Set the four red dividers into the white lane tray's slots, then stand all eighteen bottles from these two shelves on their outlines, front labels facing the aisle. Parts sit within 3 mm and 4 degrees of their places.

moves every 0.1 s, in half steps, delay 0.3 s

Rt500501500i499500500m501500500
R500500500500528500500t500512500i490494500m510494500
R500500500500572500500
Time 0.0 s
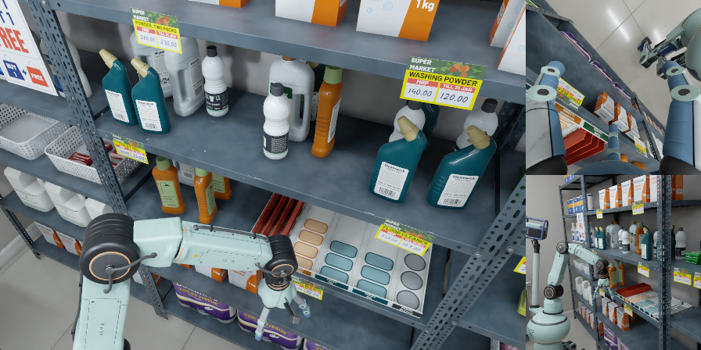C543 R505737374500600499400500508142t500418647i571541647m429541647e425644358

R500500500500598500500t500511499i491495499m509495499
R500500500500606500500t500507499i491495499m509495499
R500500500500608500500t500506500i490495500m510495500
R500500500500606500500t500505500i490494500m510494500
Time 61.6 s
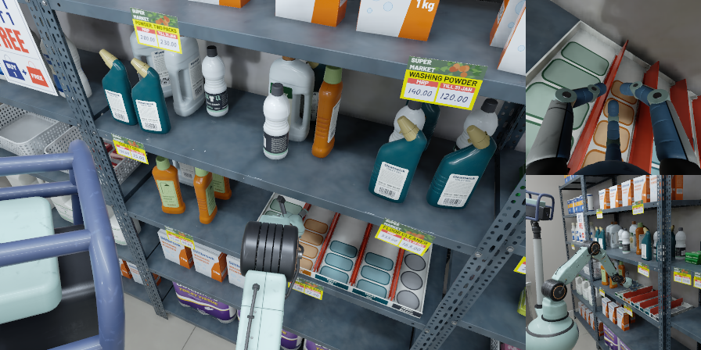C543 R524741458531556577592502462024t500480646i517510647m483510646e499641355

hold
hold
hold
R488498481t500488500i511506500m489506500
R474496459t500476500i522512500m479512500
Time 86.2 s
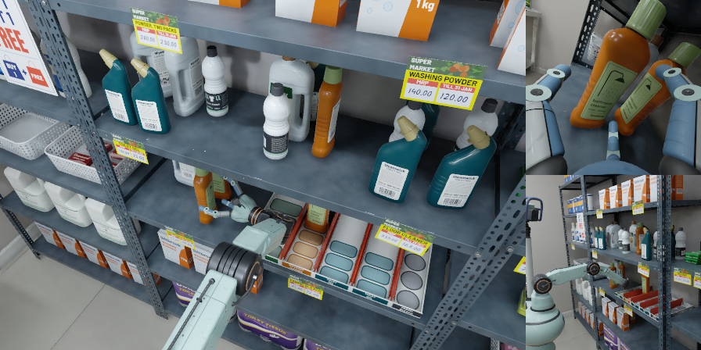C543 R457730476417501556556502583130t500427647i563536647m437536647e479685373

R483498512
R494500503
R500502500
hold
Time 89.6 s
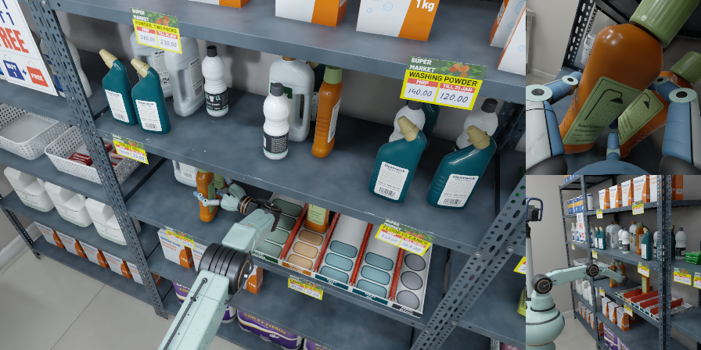C543 R449727484418500557557501582091t500446646i541532647m453527647e474688375

hold
R513490491500508500500
R526482481500516500500
R541478470500524500500
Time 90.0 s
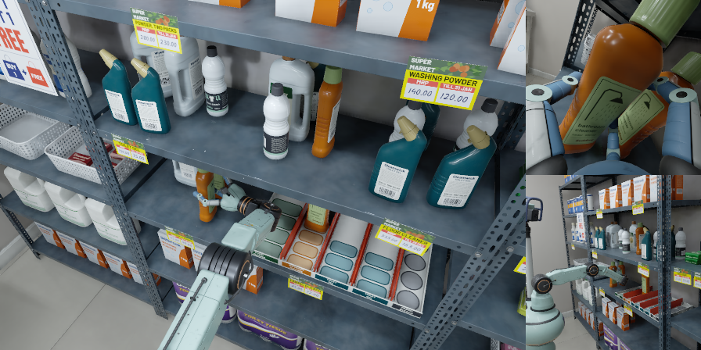C543 R449727484418500557557501582091t500446646i541532647m453527647e473687375

R550480463500530500500t500510502m506497500
R558482462498534500500t500516502
R560484462498536500500t500520502
R560484462500536500500t500526500i491482498m504496500
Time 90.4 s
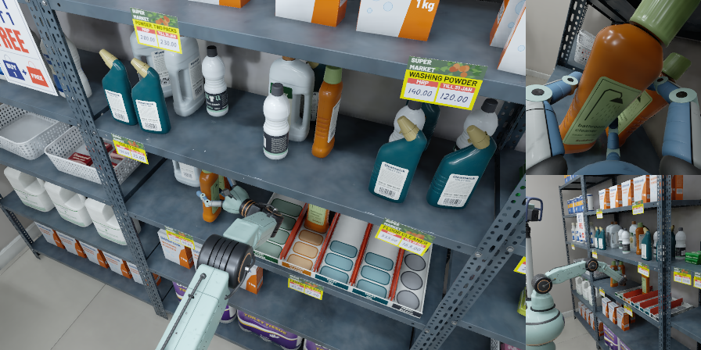C543 R455724480425500566566501575091t500446646i541532647m453527647e475675373

R558484462500536500500t500532496
R558484464500534500500t500534494
R560484464500534498500
R560484464500536498500
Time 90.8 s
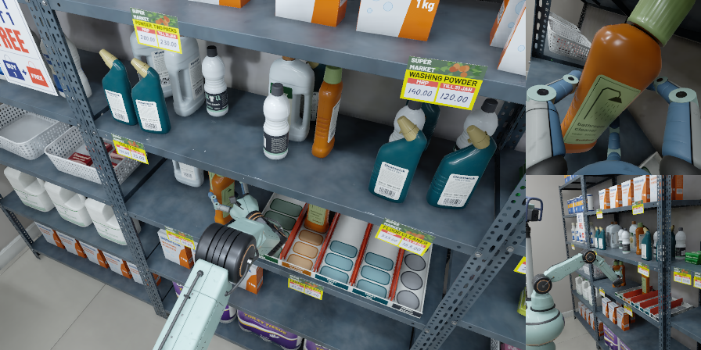C543 R468721472446500584584501554092t500444648i541532647m455529647e477658366

R558484466500536500500
R560486466500536500500
R560486466500536498500
R560484466500536498500
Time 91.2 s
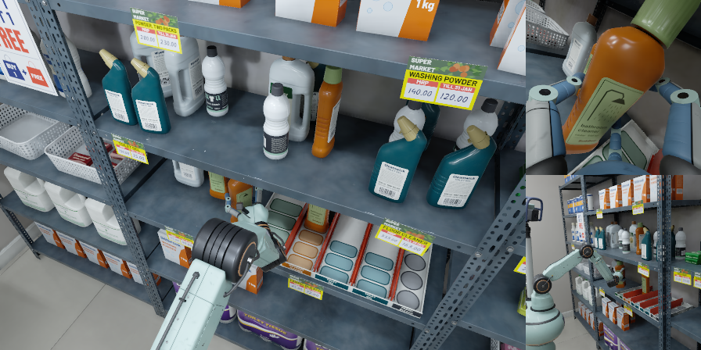C543 R482718464470500595595500530091t500449648i541535646m455533647e478647360

R560484466500536498500
R560484466500536500500
R558486468500536500500
R558484470500536498500
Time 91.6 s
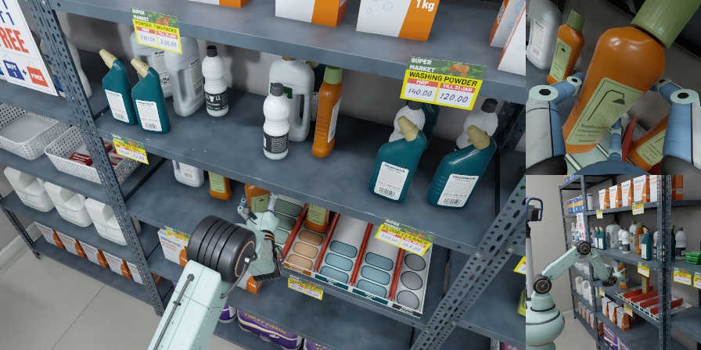C543 R496715457497500600600499503091t500449648i541536646m455533647e477641356

R560486470500536498500
R560490470500536500500t500502498m504492500
R558494470500536500500t500504497m504493500
R555500472500536498500t500507496m504494500
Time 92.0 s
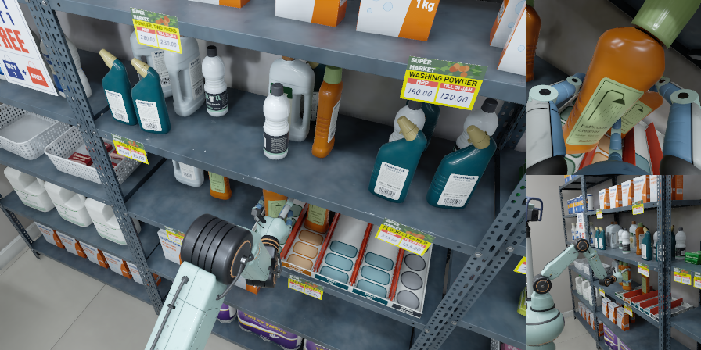C543 R510712449524500597597497476091t500450648i541536646m454533647e475636353

R553506474502536498500t500517497i492482499m503498500
R545516479502532500500t500526497i496485499m503497500
R534524486500528500500t500529498m502496500
R524526505500518500500
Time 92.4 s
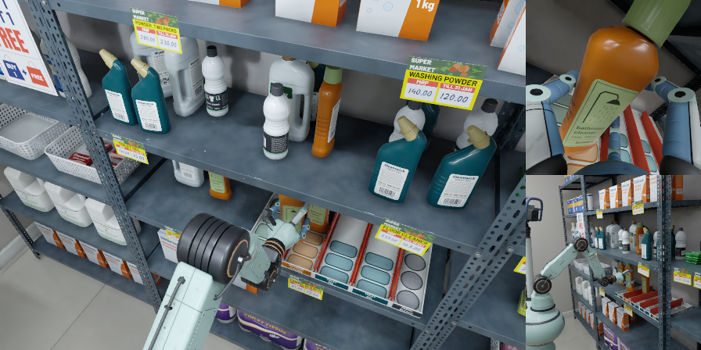C543 R524711442549500587587496451090t500442645i539529646m456529647e474635352

R519528524500508500500t500507502m502494500
R521530543502504500500t500509503m503494500
R522530553t500513503m504495500
R519526548t500522501
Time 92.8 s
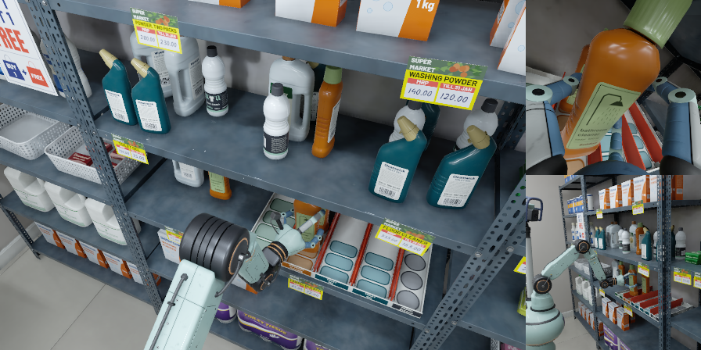C543 R533716439565499576576496435089t500448645i540532647m457533646e474640356

R514518536t500530498m504497500
R508508519t500532495
hold
hold
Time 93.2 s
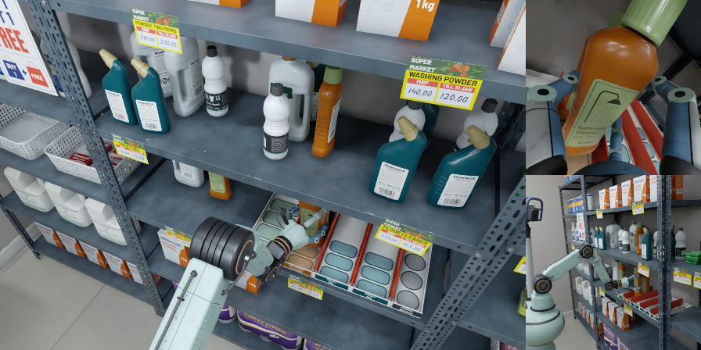C543 R538723449567499574574496433090t500444649i540530647m458532646e476650362

hold
hold
hold
hold
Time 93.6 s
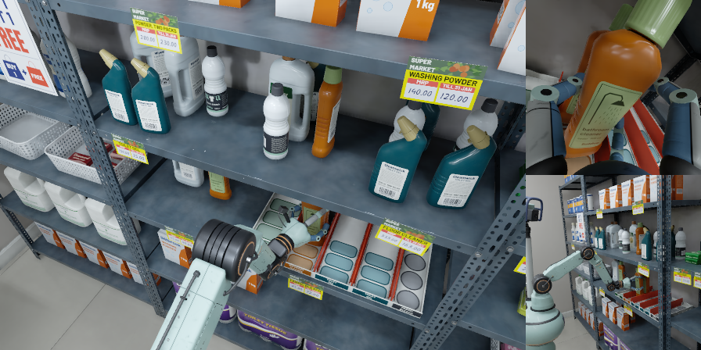C543 R539725451567499575574497433089t500450648i541534646m459536646e477652363

R498494500504498504500
R498492502509496509500
R499496506509496507500
R503502510506496505500
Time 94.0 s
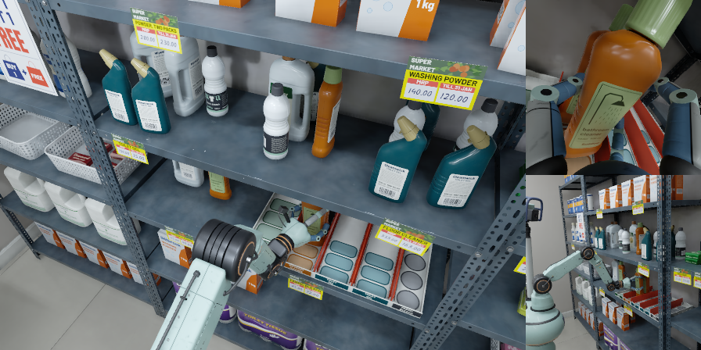C543 R539725451567499575575497433089t500450648i541534646m459537646e477652363

R503510510504498502500t500501498m503492500
R503516508t500501497m504493500
R502512504t500503495m504495500
Rt500513496
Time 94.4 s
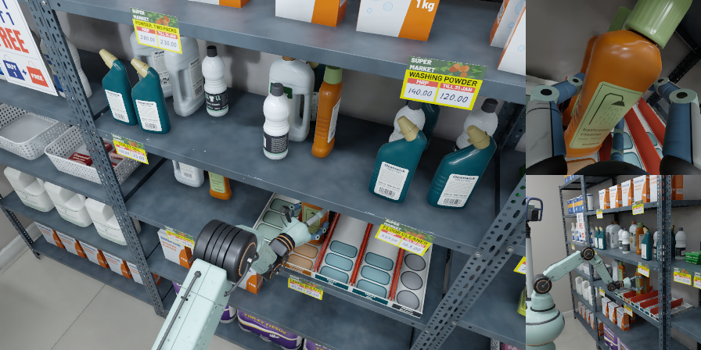C543 R539725453564498576576504436089t500451648i541534646m459537646e478653363

Rt500522497i495486499m501499500
Rt500527499i496486499m501498500
Rt500508501i510505500m490505500
Rt500492502i511504501m490505501
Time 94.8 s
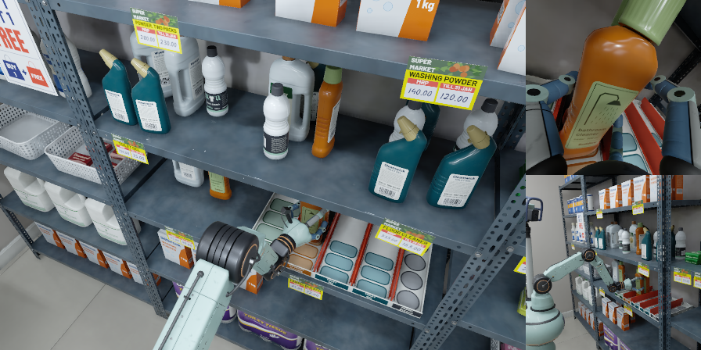C543 R539727454564497576576505436088t500443644i540528647m461532646e478656365

Rt500482499i519505499m482506499
Rt500474496i522504497m480506497
R498504500t500484497i523505495m487505499
Rt500500499i518504495m494504500
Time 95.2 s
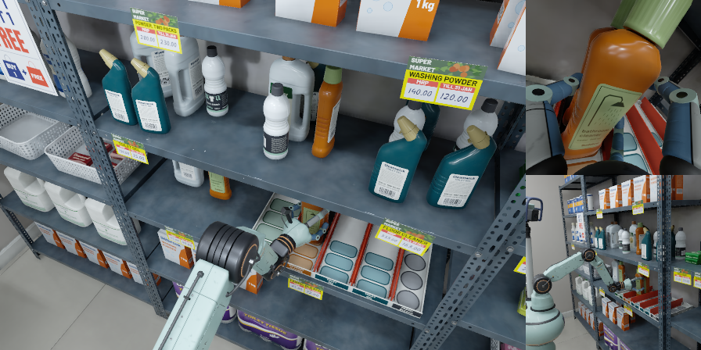C543 R539727454564497576576505436096t500447645i545534647m456538646e478656365

Rt500509502i506503499m497501501
Rt500509503i500502502m494498501
Rm493497501
Rt500502502i500501502m492498500
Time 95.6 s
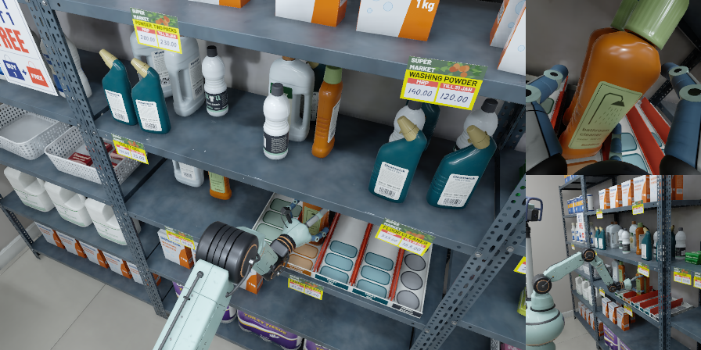C543 R539727454564497576576505436138t500426643i570539644m438544645e478656365

Ri504502500m492501499
Ri505503499m491502498
Ri503502499m491503496
Rm497501498
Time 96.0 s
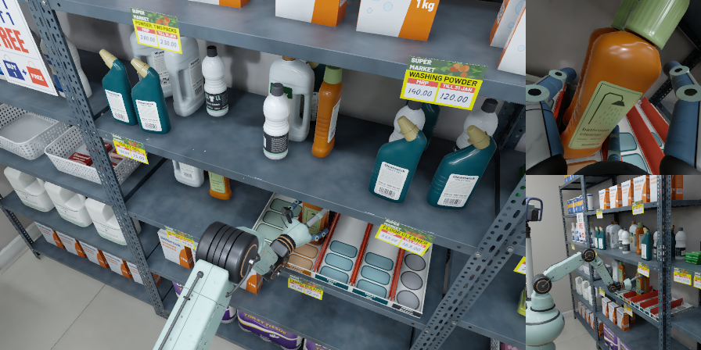C543 R539727454564497576576505436137t500434646i571541645m431542646e478656365

R505508494496502500500t500501500m501500500
R509514489492502501500
R507510491
Rt500501500
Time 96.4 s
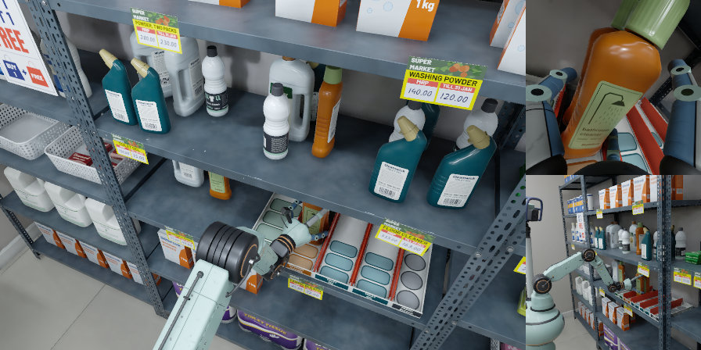C543 R539727454564497576576505436142t500435647i576544644m422545643e478656365

Rm494505496
Rm491508494
Rt500491500i494496502m495505496
Rt500491500i495497501m502500499
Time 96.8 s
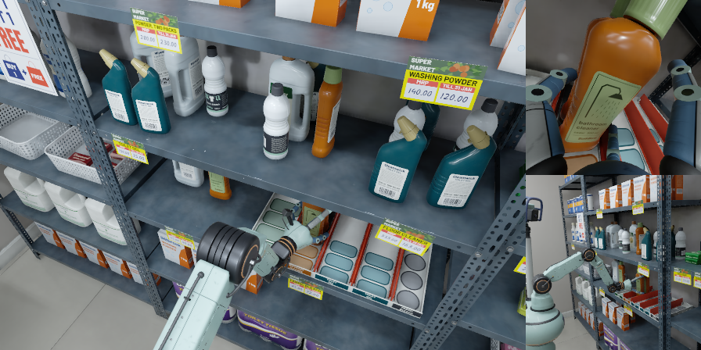C543 R540729452565500576576503435141t500435647i576544644m427541646e479655364

Ri495497501m500501498
Ri494497501m501500498
Ri494496501m503498499
Ri494496501m506496501
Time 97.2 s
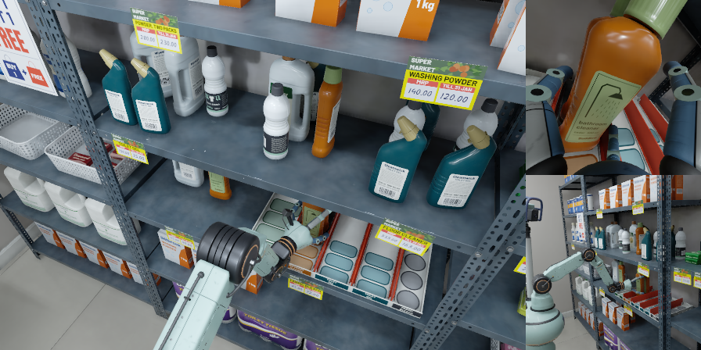C543 R540729452565501576576503435141t500428647i571541646m429541645e479655364

Rm508495502
Ri498499500
Rm503498501
Rm501499501
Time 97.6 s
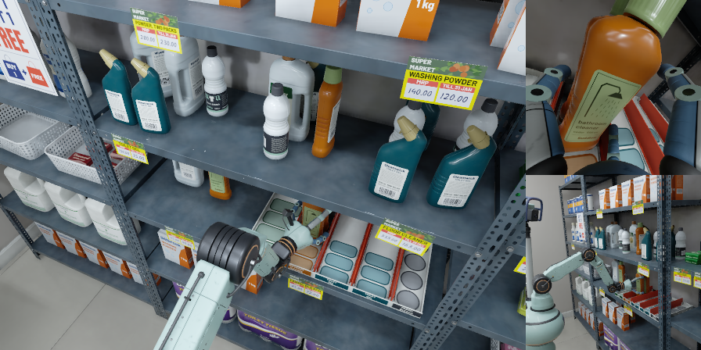C543 R541729452565501576576503435134t500427646i564537647m433539645e479655364

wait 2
Rt500515502i486492502m515492502
Rt500517502i485491502m515491502
Rt500515501i486492501m514492501
Rt500511499i490494499m511493499
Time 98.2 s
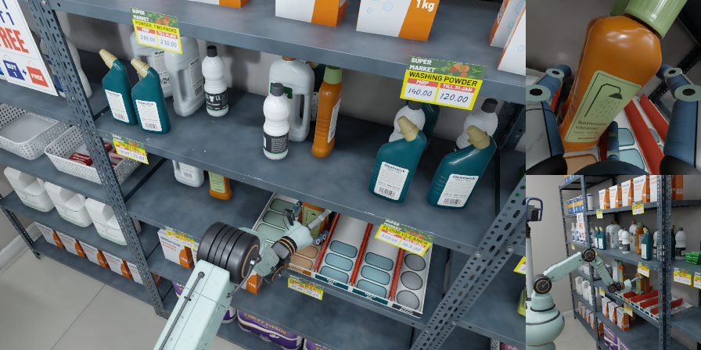C543 R541729452565501576576503435129t500428647i563536647m437536647e479655364

Rt500511499i489493499m512491499
Rt500515499i488490499m514489499
Rt500520498i486487498m515486498
Rt500526497i486485498m516483498
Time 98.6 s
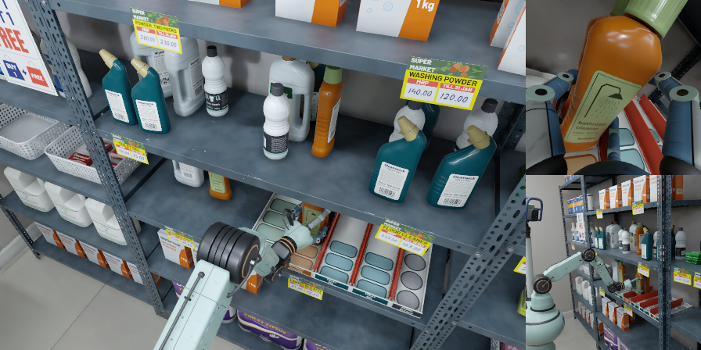C543 R541729452565501576576503435099t500441648i548530648m452530648e479655364

Rt500530496i486482497m515481497
Rt500533495i485480497m514479497
hold
hold
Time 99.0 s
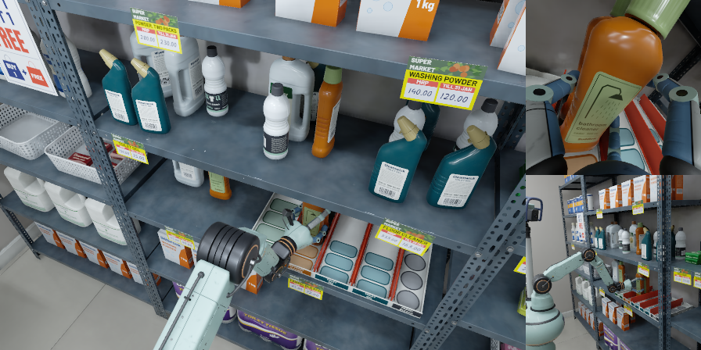C543 R541729452565501576576503435093t500443647i545529647m455529647e479655364

R500494500
R500488500
R500488500t500510500i497494499m504494499
Rt500516499i496490499m506491498
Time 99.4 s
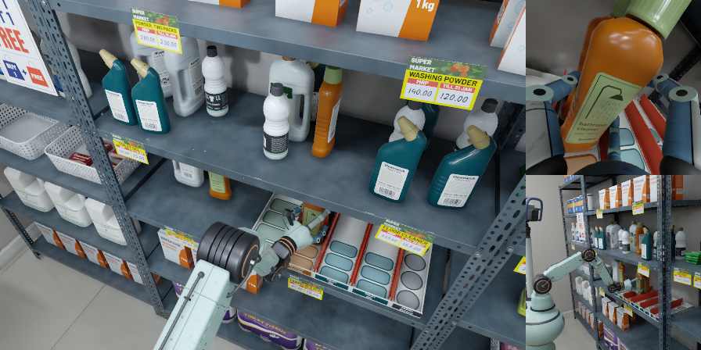C543 R540729452565501576576503435092t500444647i545528647m455529647e479655364

Rt500523498i495486498m508488498
Rt500529496i494480497m510484498
Rt500534494i492477497m511483498
Ri489476497
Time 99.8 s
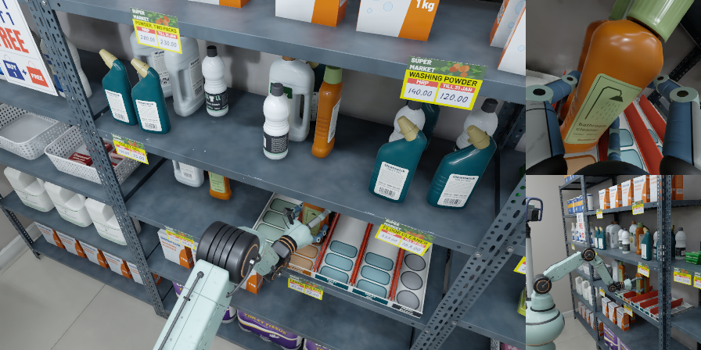C543 R541728452565501576576503435093t500444647i544530647m454529646e479654364

hold
hold
hold
R500498500500500498500
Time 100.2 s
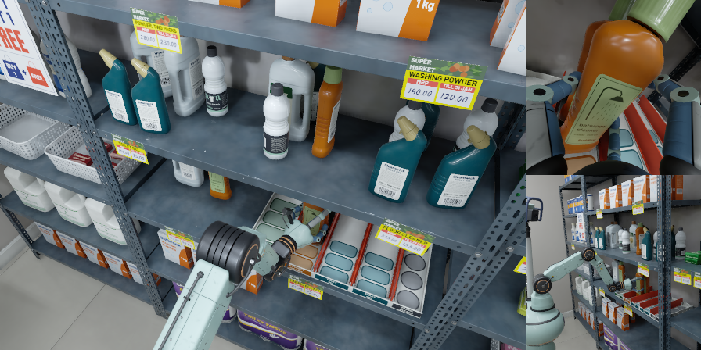C543 R541728452565501576576503435092t500445646i543530646m454529646e479654364

R500496500500498498500
R500498502500498498500
R500500502500498498500
R500502502500496498500
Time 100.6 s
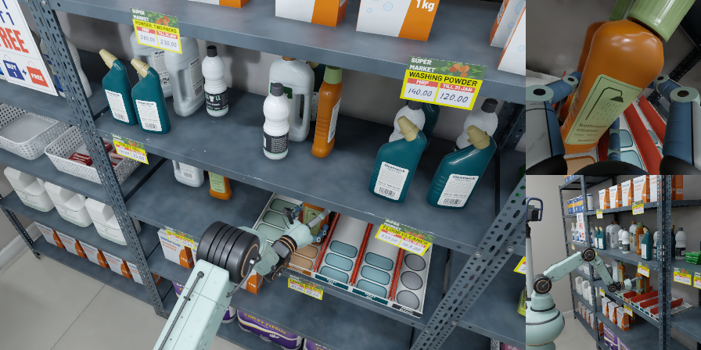C543 R541728453565500576576502435091t500446646i543530646m454529646e479654364

hold
hold
R500498500
hold
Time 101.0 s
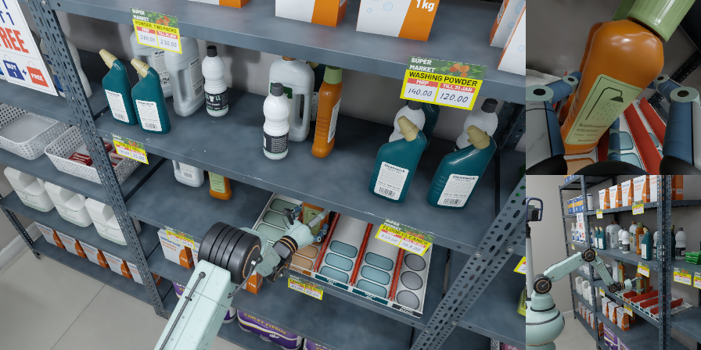C543 R541728453563499578578501437091t500446646i543530646m454529646e479655364

Rt500489500i510505500m490505500
Rt500483499i512507500m489507500
Rt500480497i517509498m486508499
R498504498t500483497i518510496m489507498
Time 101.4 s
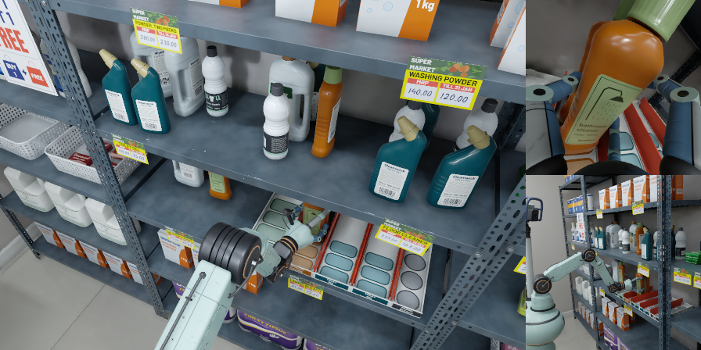C543 R541728453563499578578501437092t500445646i543530646m454529646e480656364

Rt500492500i511505499m493504500
R500502500t500501502i505500501m495501501
Rt500506503i502497503m497500502
Ri502498502m496500501
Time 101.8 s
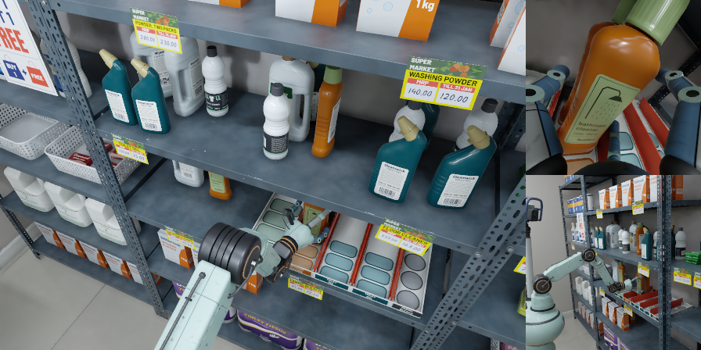C543 R540728453563499578578501437131t500424644i561540644m440537645e480655364

Ri503500501m496501500
hold
Rt500501500
hold
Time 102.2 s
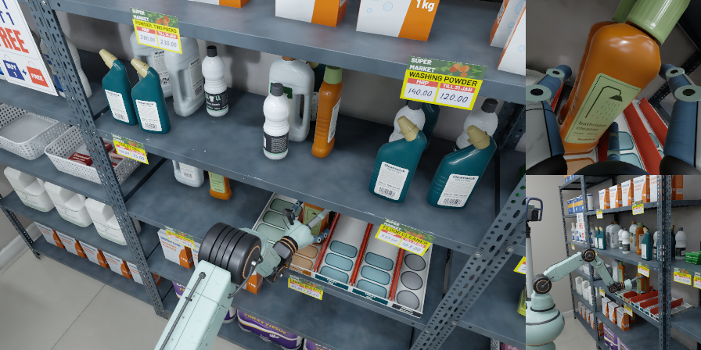C543 R541728453563499578578501437134t500428647i566539647m434539647e480656364

hold
R484500480
R466500460
R452500457
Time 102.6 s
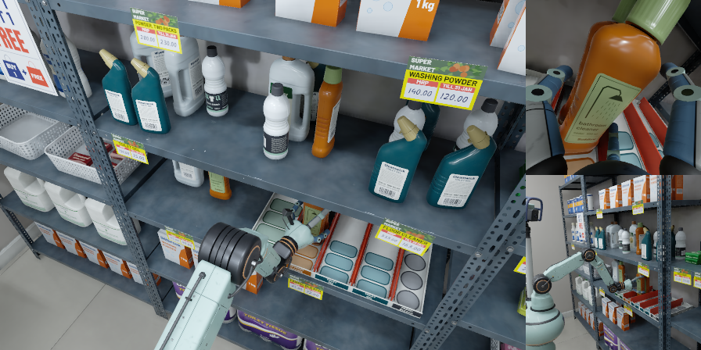C543 R541728453563499578578501437136t500429647i568540647m433539647e480656364

R442498463
R423498486
R407498508500498500500
R407500522
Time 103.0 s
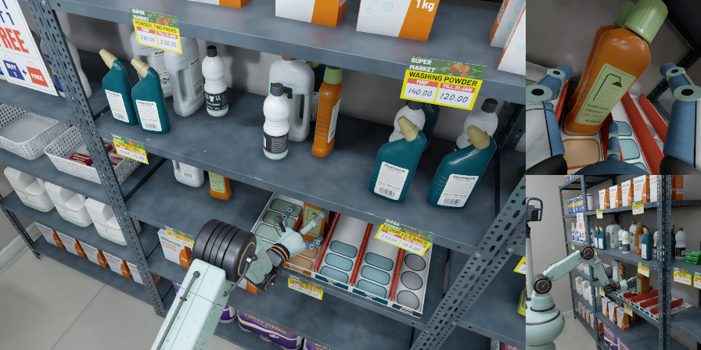C543 R532728445563499578578501437135t500429647i568540647m433539647e477652363

R412498529500498500500
R416500533
R413502537500498500500
R409504540
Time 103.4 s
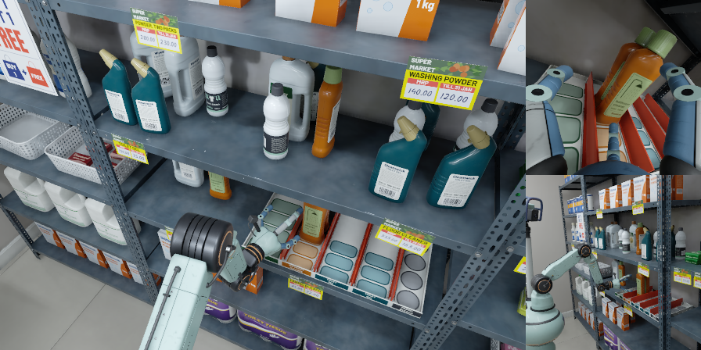C543 R513728447562499578578501438135t500429647i568540647m433539647e466649366

R405504542500498500500
R401504543500496500500
R401504543
R401504543500498502500
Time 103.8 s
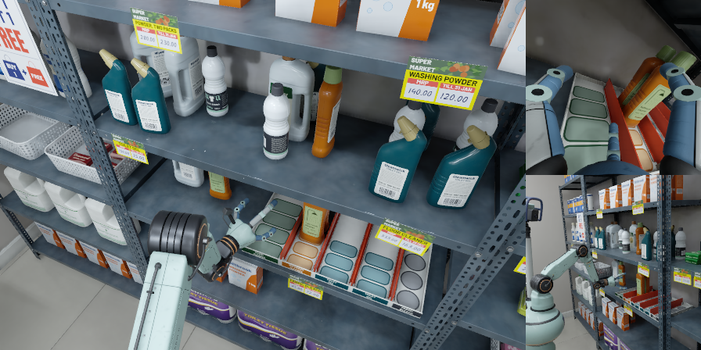C543 R493728456561499579579501439135t500429647i568540647m433539647e454650369

R403504544500498502500
R402504546500496500500
R402504548
R410504552500496500500
